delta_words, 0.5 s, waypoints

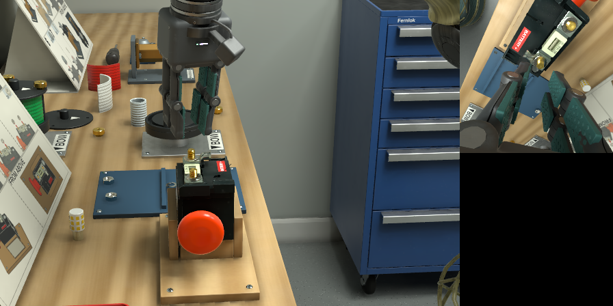R -54 341 963, -9 98 17, -92 -1 -40, 26. Camera 525, 0 38 93, 100 0 0

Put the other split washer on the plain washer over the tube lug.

R left 18 down 32 away 112 tipaway 19 ccw 41 tipleft 19
